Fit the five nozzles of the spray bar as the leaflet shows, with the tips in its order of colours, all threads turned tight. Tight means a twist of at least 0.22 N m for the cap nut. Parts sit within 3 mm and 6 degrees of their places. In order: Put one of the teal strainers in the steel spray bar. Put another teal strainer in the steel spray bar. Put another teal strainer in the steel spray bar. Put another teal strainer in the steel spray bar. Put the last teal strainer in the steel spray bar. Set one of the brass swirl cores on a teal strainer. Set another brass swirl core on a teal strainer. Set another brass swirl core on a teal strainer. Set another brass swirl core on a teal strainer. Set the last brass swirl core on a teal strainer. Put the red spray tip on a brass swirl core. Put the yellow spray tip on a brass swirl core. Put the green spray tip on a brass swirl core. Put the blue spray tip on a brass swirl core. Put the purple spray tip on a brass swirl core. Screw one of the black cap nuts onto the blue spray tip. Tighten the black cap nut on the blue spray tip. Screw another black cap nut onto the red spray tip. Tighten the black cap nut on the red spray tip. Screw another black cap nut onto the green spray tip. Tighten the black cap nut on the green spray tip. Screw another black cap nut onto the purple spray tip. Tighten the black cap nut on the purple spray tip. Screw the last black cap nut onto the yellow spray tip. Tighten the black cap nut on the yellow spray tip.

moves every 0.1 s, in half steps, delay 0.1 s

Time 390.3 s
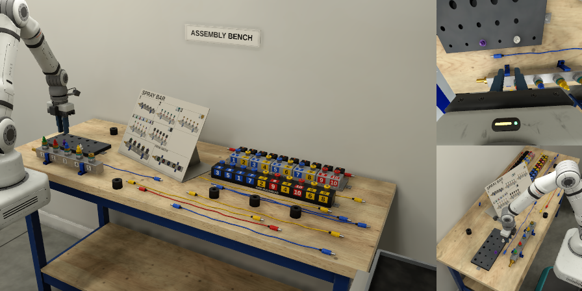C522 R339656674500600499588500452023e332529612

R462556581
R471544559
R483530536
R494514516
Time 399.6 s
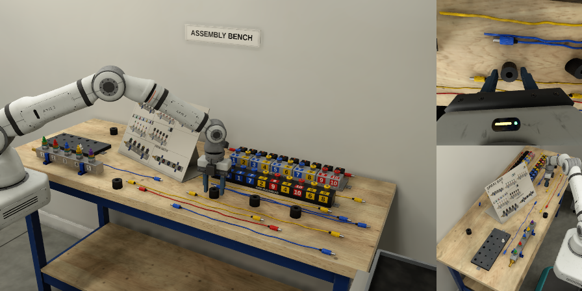C522 R501678586500600500595500468045e419576574

hold
hold
R500496500500498500500
R500482500500492500500
R496462500500482500500
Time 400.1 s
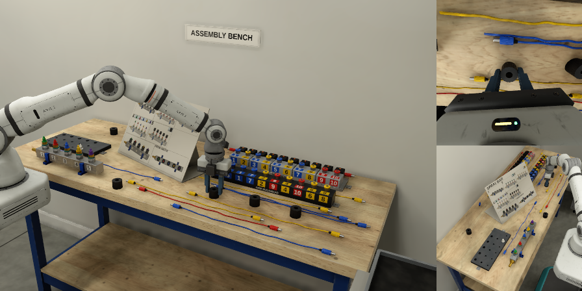C522 R501678586500600500595500468036e419576574

R482432506500466500500
R462408515500454500500
R432402525500444500500
R409412534500440500500
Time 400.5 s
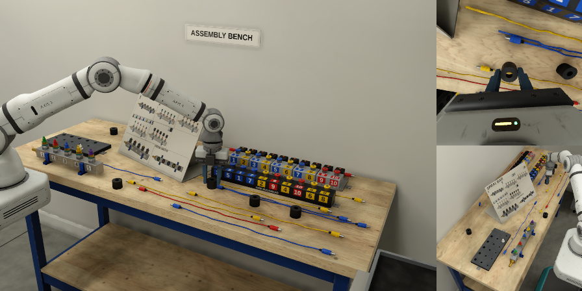C522 R497666587500600500599500488036e414567574

R393430540500438502500
R385444544500436502500
R379458544500436502500
R377464546500438500500
